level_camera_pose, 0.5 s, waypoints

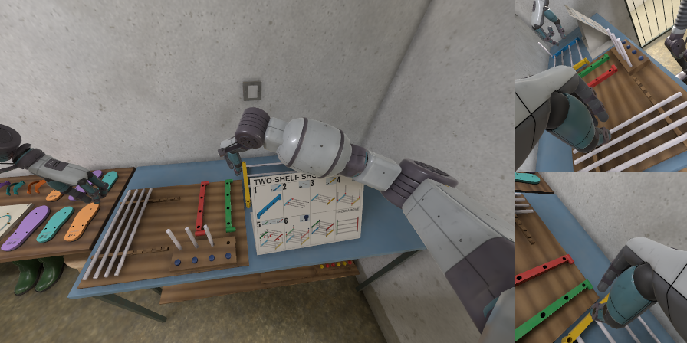R -90 466 509, 2 100 1, -56 0 83, 12, tips 21 35 153, 23 80 155, 9 55 92. L -569 485 378, 0 100 -1, -99 0 -12, 12, tips 21 -42 153, 29 -74 155, 6 -74 154. Base. Head -7 43. Camera 689, 0 69 73, 100 0 0
R477616377502600501444500583012t500500500i500500500m500500500 L358621344500600499401500488012t500500500i500500500m500500500 B500500500 E500500

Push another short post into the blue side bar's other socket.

R461617332501600500416501554012i500499500 L358621344500600499401500487012t500499499m500500499
